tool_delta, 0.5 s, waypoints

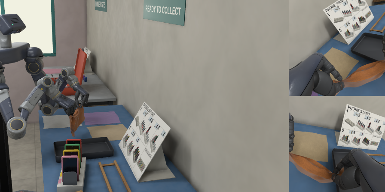R -408 642 1768, 5 96 28, 99 0 -17, 0, tips 14 40 123, 17 53 124, 7 45 62, -11 44 55, -22 42 50. L -372 642 1917, -5 96 -27, -99 0 17, 1, tips 16 -29 124, 18 -44 123, 6 -45 63, -10 -43 55, -22 -42 51. Base. Camera 820, 1 28 96, 100 -4 0

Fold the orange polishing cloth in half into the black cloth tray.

R490505491491500529500t502514495i502488495m500500501r501499501l500500500 L521454499492500529499t501483495i502513494m500500500r500499500l501500500 B500500500
